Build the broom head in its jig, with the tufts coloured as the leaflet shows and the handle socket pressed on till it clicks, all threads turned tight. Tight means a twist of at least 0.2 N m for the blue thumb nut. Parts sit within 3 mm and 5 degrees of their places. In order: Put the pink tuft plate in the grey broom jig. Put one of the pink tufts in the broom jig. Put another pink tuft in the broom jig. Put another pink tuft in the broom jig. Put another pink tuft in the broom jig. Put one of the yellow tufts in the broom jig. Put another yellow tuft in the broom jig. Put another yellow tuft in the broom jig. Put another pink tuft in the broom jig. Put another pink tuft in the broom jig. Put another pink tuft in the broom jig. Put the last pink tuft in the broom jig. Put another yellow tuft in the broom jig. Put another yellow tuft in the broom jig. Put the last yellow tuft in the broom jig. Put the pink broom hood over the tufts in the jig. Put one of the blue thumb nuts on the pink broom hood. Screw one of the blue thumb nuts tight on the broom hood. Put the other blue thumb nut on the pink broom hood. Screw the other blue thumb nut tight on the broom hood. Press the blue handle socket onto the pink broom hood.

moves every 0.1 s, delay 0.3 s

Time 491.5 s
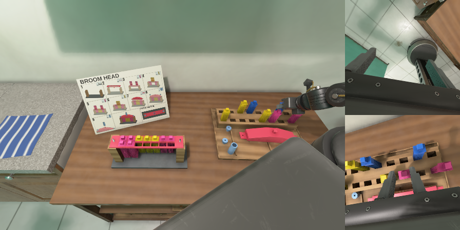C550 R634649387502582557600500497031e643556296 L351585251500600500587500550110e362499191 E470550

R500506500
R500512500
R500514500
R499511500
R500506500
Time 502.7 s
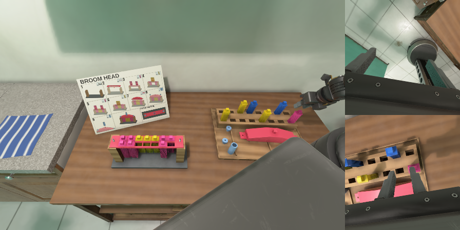C550 R655646386501590543600501497031e641556301 L351585251500600500587500550110e362499191 E470550

hold
hold
R500499500
R500495500e500496500 L500496500e499497500
R500488500e500489500 L500488500e499489500
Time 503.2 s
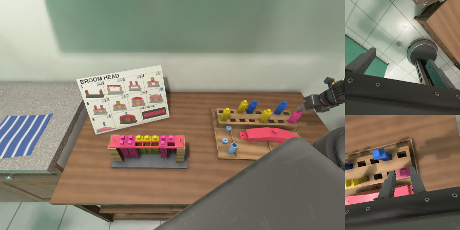C550 R660650387501590543600500497031e640557305 L351585251500600500586500550110e362499191 E470550

R499480500e500481500 L500480500e500481500
R499476499e500478499 L500476499e501478500
R500477499e500479499 L500477499e501478500
R500482500e499481502 L500482500e499481500
R500489500e499486503 L500490500e499487501
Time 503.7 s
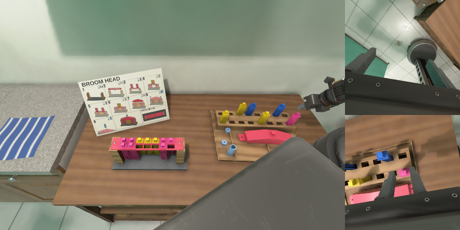C550 R660650387502590543600500497031e640558305 L351584251500600500586500550110e362500191 E470550

Re499495502 Le499496500
R500500500
hold
hold
R500501500 L500499500
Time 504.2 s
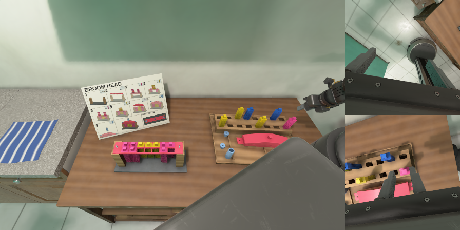C550 R660651387501590543600500497031e640557305 L351586250500600500587500550110e362499191 E470550

R500506500
R500513500
R500522500
R500526500e489498524
R500522500e489499521
